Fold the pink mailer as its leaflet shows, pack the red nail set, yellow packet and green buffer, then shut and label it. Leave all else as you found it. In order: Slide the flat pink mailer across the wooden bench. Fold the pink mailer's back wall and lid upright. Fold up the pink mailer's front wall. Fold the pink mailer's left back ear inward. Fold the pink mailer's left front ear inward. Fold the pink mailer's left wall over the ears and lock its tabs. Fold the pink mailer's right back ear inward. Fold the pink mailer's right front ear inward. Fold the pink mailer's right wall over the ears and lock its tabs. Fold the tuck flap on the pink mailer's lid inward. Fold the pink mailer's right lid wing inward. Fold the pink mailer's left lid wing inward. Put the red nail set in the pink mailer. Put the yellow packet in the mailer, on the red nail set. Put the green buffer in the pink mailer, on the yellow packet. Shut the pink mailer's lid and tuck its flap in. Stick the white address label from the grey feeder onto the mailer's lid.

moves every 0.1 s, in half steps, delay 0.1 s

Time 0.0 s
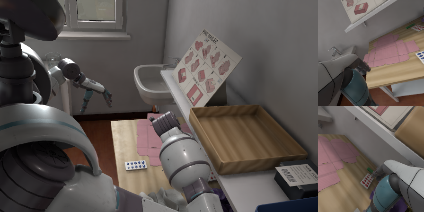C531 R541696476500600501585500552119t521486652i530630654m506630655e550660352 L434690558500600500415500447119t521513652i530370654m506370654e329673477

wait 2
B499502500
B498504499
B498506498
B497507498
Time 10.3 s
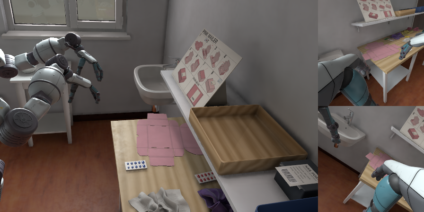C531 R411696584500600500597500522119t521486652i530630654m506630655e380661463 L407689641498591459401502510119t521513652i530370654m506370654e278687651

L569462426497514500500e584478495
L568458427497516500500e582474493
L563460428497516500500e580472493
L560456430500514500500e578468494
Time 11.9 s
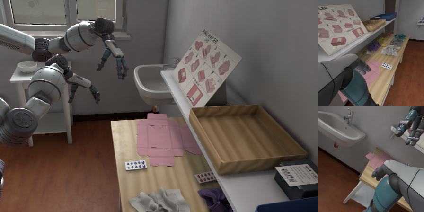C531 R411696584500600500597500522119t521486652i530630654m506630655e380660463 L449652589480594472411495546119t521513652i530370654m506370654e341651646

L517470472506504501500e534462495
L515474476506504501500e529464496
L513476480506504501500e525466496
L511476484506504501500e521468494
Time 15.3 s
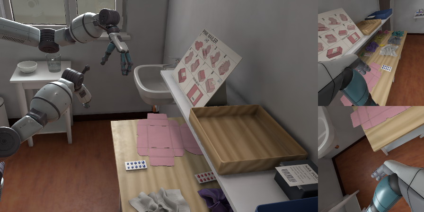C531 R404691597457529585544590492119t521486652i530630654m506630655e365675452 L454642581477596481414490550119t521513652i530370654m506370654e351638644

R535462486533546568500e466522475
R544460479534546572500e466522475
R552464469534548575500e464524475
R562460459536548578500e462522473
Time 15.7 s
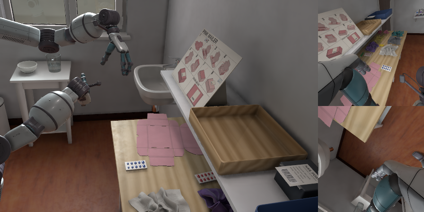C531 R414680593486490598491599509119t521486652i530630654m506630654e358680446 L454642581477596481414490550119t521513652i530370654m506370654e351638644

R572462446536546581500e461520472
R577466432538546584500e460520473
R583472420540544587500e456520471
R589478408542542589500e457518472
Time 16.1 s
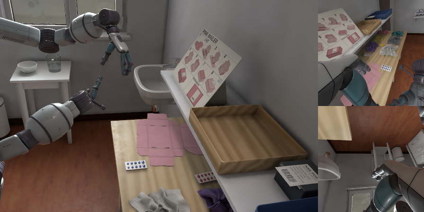C531 R431673581527471592448575540119t521486652i530630654m506630654e352683442 L454642581478596481414490550119t521513652i530370654m506370654e351638644

R593480398544540589500e457516472
R593482390549540588500e458514474
R592476389553538588500e465510474
R592462396557534582500e479504478
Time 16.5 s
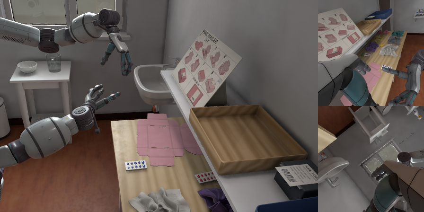C531 R456667555575481564435503576119t521486652i530630654m506630654e342686434 L454641581478596481414490550119t521513652i530370654m506370654e351638644

R591442414558532577500e498494484
R585420446555528566500e520482490
R570402483547524552500e539472496
R552398513538520541500e551466502
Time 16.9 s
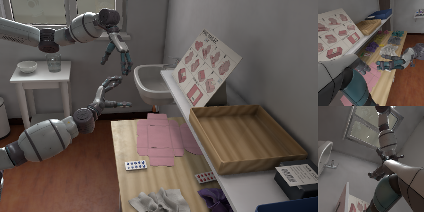C531 R474653541590503544465445576119t521486652i530630654m506630654e346681430 L454641581478596481414490550119t521513652i530370654m506370654e351638644

R538394531531516534500
R527396540526512531500
R517404542522512529500
R508416541519512528500
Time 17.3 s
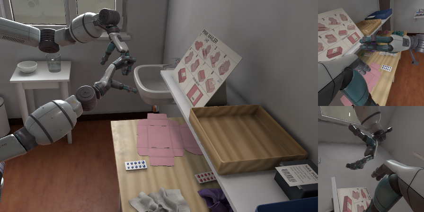C531 R481632548591519536490424564119t521486652i530630654m506630654e360670430 L454642581477596481414490550119t521513652i530370654m506370654e351638644

R502424539517510530500
R495434534516510531500
R490446530516512531500e547444502
R487458522514512532500e543444500
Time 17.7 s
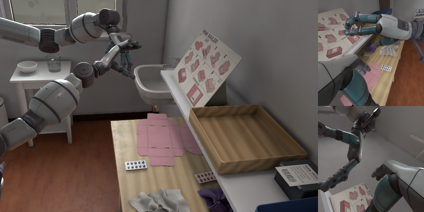C531 R481619555588536532514417554119t521486652i530630654m506630654e371658431 L454642581477596481414490550119t521513652i530370654m506370654e351638644

R488468514512512533500e540442497
R489482506512512536500e535442494
R491496494513514540500e531444492
R496506481516518545500e526448491
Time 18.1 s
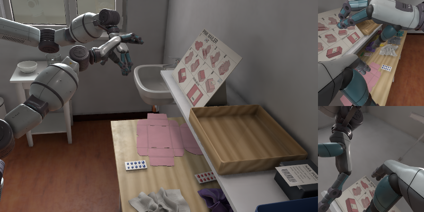C531 R478616556578556529541420543119t521486652i530630654m506630654e378647430 L454642581477596481414490550119t521513652i530370654m506370654e351638644

R498520471517520550500e520456490
R501528464520522553500e516462491
R502538459522524553500e510468490
R501540454522526553500e506474488
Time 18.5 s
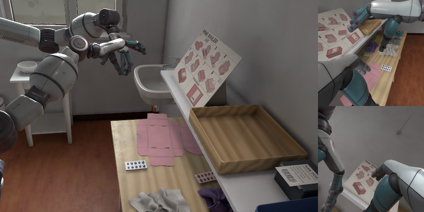C531 R477623549556578528575437522119t521486652i530630654m506630654e382639428 L454642581477596481414490550119t521513652i530370654m506370654e351638644

R498540454521526552500e504480489
R496536458520524547500e503484490
R493536460518524544500e500488490
R490532463517522540500e498490491
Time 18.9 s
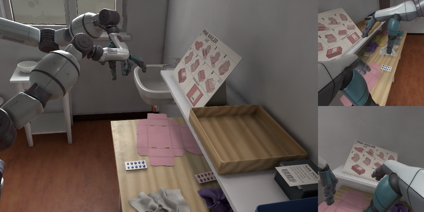C531 R475632540532589534594467498119t521486652i530630654m506630654e382636426 L454642581477596481414490550119t521513652i530370654m506370654e351638644

R489528466515520536500e498490491
R487524470514520535500e500492493
R487520472512518533500e501492494
R486518475510516530500e501494494
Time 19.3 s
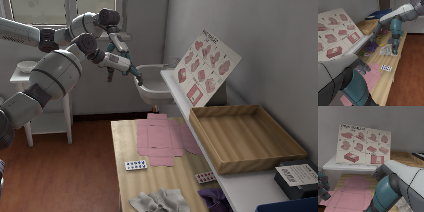C531 R471638533513590541598494482119t521486652i530630654m506630654e381634424 L454642581477596481414490550119t521513652i530370654m506370654e351638644

R486514478506514525500e501494494
R487512482506514521500e500494497
R488508484506512518500e500494497
R490506487505508516500e500496497
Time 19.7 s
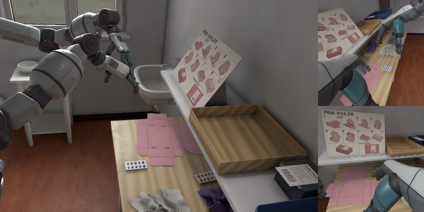C531 R468641529503589545595511472119t521486652i530630654m506630654e381633422 L454641581478596481414490550119t521513652i530370654m506370654e351638644

R492506489502506513500e500496497
R494504492503506510500
R496502495
hold
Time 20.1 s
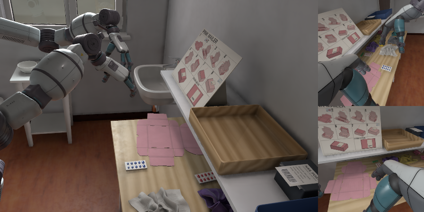C531 R466642527498588547593519469119t521486652i530630654m506630654e381633422 L454641581478596481414490550119t521513652i530370654m506370654e351638644

hold
R500498500501500502500
hold
hold
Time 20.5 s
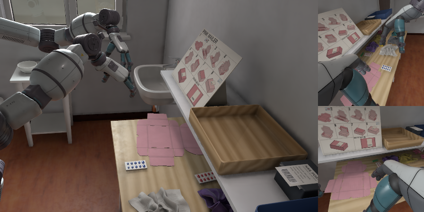C531 R466642527497588547593520469119t521486652i530630654m506630654e381633422 L454642581478596481414490550119t521513652i530370654m506370654e351638644

R500540500497500500500t500502501i500498501m500497500 L500540500501500502500t500498501i500502501m500503500
R500572500t500506501i500494501m500494500 L500572500t500494501i500506501m500506500
R500562500t500509501i500491501m500491500 L500562500t500491501i500509501m500509500
R502516499t500510501i500490500m500490500 Lt500490501i500510500m500510500
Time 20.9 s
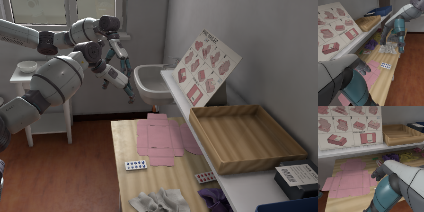C531 R466653527496589546593520469111t522492653i530623655m506624654e379638421 L454653581476595481414488550111t522507653i530377655m506376654e349643643

Rt500510500i500490500m500489500 Lt500490500i500510500m500511500
Rt500510500i500490500m500489500 Lt500490500i500510500m500511500
Rt500511500i500490500m500489500 Lt500489500i500510500m500511500
Rt500511500i500490500m500489500 Lt500490500i500510500m500510500
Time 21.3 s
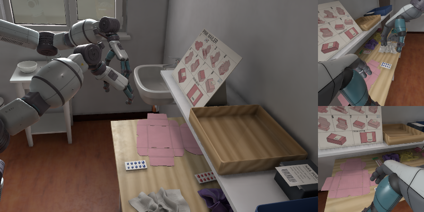C531 R466652527497589546593520469088t522504653i530611655m506612654e378637421 L454652581477595482414489550088t522496653i530389655m506388654e349642643

Rt500503500i500499500m500499500 Lt500491500i500504500m500502500
R503502500t500514500i500492500m500496500 L503500500t500501500i500499500m500501500
Rt499500500i500498500 Lt500501500i500502500m500502500
Rt500502500i500496500m500495500 Lt500497500m500502500
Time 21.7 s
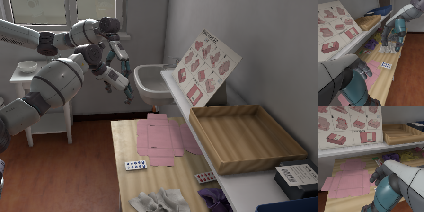C531 R466652527497589546593520469067t521516654i530602655m506604654e379637421 L455651581477595481414489550075t522490653i530394655m506394654e349642643

Rt500506499i500495499 Lt501482499i500511500m500505500
R500500500t501520498i500488499m500494499 Lt500499500i500501500m500501500
R500506500t500501500i500499500m500499500 L500508500t499503500m500501500
R500520500500500503500t500493500i500505500e504524505 L500522500500502503500t499508500e504518502
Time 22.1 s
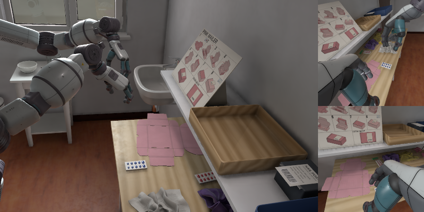C531 R466652527497589546593520469050t522526653i530594654m506599654e379637421 L455652581477596481414489550066t522484653i530399655m506397654e349642643

R500538500e504552509 L500538500e510540503
R501552502500500503500i500503500e508574511 L500552500500500503500e512562506
R503546500e513578510 L503544500e513566508
R501546502500500500500e511580512 L501546502500500500500e513568508
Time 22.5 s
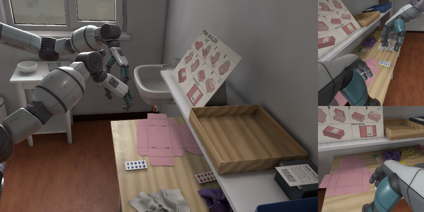C531 R466663527495589546592522468066t521515653i530601654m506601654e380651423 L455663581475595481414487550070t521487653i530397655m506397654e351654644

R498550501e508582511 L497550500e512570506
R498542501e510574510 L497540500e512562506
R500536500e510566507 L500534500500500500500e514556505
R500534500e512562509 L500534500e514554505
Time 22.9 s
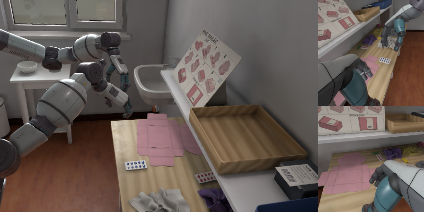C531 R466673527495589546592522468066t521515653i530601654m506601654e382668425 L454673581475595481414487550070t521487653i530397655m506397654e353668646

R500538500e510564510 L502538499e512556503
R500538500e508564511 L502538499e511554504
R500534503e510560510 L500534500e511552504
R500534500e507560510 L498534501e510552503
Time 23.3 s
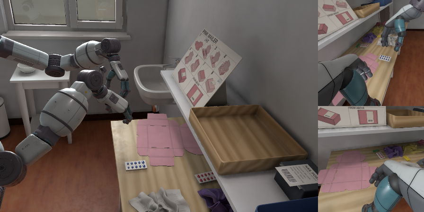C531 R466681527495589546592522468066t521515653i530601654m506601654e384682427 L454681581475595481415487550070t521487653i530397655m506397654e356680647

R500534500e506558508 L500534500e508550501
R500536500500500497500e504556509 L500536497e507550502
R501538502e504558509 L502536499500500497500e507548502
R500540500e504558512 L500538500e504550502
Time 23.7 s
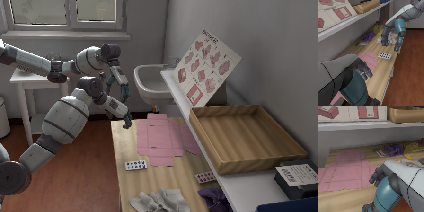C531 R466689527496589546593521468066t521515653i530601654m506601654e385694429 L454689581475595481414488550070t521487653i530397655m506397654e357691647

R500536500e504554512 L498536501e506546501
R500534500e504552512 L501536502e506542501
R501534502e504550512 L500536500e506542501
R501534502e504550512 L500536500e506542501
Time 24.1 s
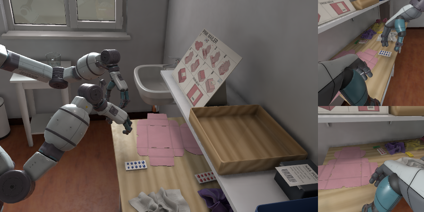C531 R466697527496589546593520468066t521515653i530601654m506601654e385706432 L454697581476595481414488550070t521487653i530397655m506397654e358701647

R500538500e501554512 L500536500e506542501
R500540500e499558516 L502538499e504544499
R500536500e500556517 L502536499e504542499
R500528500499500498500e503552518 L500528500e507538500
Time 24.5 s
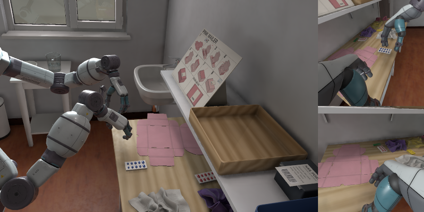C531 R466705527496589546593521468066t521515653i530601654m506601654e385718435 L455705581476595481414488550070t521487653i530397655m506397654e359710647

R500518500e503542518 L500516500502500499500e506528501
R501506502e500526517 L500506500e504516502
Re500512510
hold
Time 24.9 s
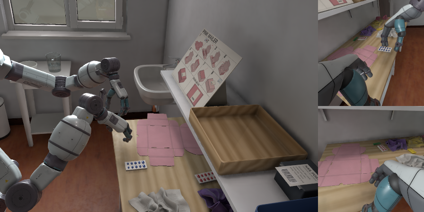C531 R466707527497589546593520469066t521515653i530601654m506601654e386723438 L455706581477596482414488550070t521487653i530397655m506397654e360713647

hold
R540512507 L540514510
R580522517502500499500 L579524518
R600528520 L598528521
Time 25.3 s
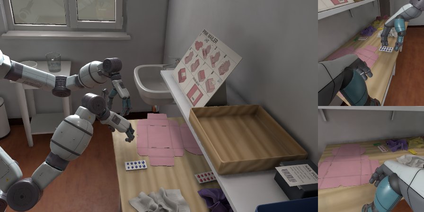C531 R474708529497589546593520469066t521515653i530601654m506601654e389723442 L462708583476595482414488550070t521487653i530397655m506397654e364711645

R600528520 L597530520499500498500
R596522518 L593526520
R594522519e534476539 L593524520
R594524519e534472539 L594524522
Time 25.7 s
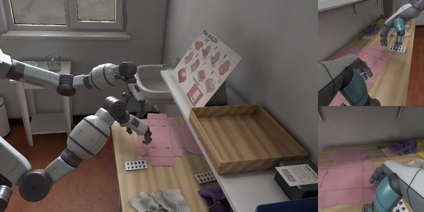C531 R495713533496588547593520469066t521515653i530601654m506601654e396718451 L483714587476595481415488551070t521487653i530397655m506397654e374703637

R597526520 L596526521500498497500
R599524518 L596526521
R592526519 L591526522
R568532514500502497500 L566534515
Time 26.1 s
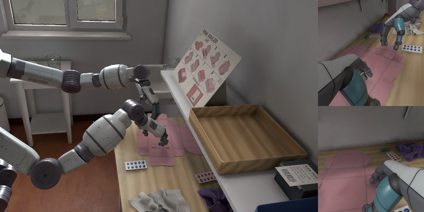C531 R516719538496588547593521469066t521515653i530601654m506601654e404711462 L503720592475595480414488550070t521487653i530397655m506397654e386690626

R540542507 L538542507
R517546502 L515546504
R506544501 L504542502
R500538500 L500538503
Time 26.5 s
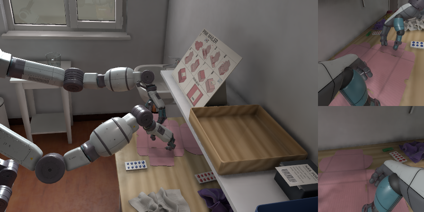C531 R521728539497588547593520469066t521515653i530601654m506601654e404712465 L508729593476595481414489550070t521487653i530397655m506397654e388688622

R500532500 L500530500
R500518500 L500516500
L499510498
Lm500499501
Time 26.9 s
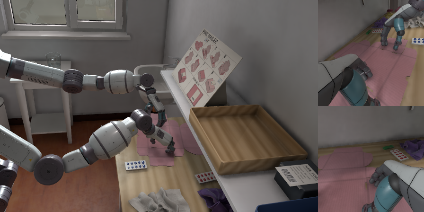C531 R521731539498588547593519469066t521515653i530601654m506601654e403714465 L508732593478596481414490550069t521487653i530397655m506398654e388690621

hold
R500508503 L497508502m500498501
R495510514501496502500 L485510514500496503500
R489514528501494502500m499501501e501502504 L474514525500494503500m500498501
